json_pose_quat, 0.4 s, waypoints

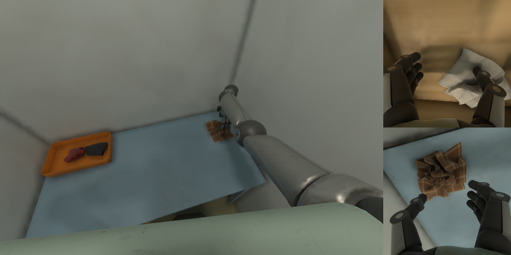R 700 -271 939, -2 1 -100, -100 -5 2, 83, tips 0 -51 145, 23 50 147, 0 49 147, -23 50 146. L 52 328 707, -8 -1 -100, 99 11 -8, 105, tips 0 63 145, 23 -60 147, 0 -60 147, -23 -59 147. Base. Head -6 53. Camera 129 -6 1649, 60 -6 -80, -10 -100 0
{"right": {"position": [0.700, -0.271, 0.939], "rotation": [0.003, 0.725, -0.688, -0.014], "gripper": 0.083, "thumb": [0.000, -0.051, 0.145], "index": [0.023, 0.050, 0.147], "middle": [0.000, 0.049, 0.147], "ring": [-0.023, 0.050, 0.146]}, "left": {"position": [0.052, 0.328, 0.707], "rotation": [0.025, -0.666, -0.745, 0.029], "gripper": 0.105, "thumb": [0.000, 0.063, 0.145], "index": [0.023, -0.060, 0.147], "middle": [0.000, -0.060, 0.147], "ring": [-0.023, -0.059, 0.147]}, "base": [0.000, 0.000, 0.000], "head": [-0.099, 0.919]}

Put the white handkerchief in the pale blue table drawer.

{"right": {"index": [0.023, 0.049, 0.147], "middle": [0.000, 0.050, 0.147], "ring": [-0.023, 0.049, 0.146]}, "left": {"position": [0.043, 0.342, 0.706], "rotation": [0.036, -0.692, -0.720, 0.035], "gripper": 0.084, "thumb": [0.000, 0.057, 0.145], "index": [0.023, -0.052, 0.146], "middle": [0.000, -0.054, 0.147], "ring": [-0.023, -0.053, 0.147]}}
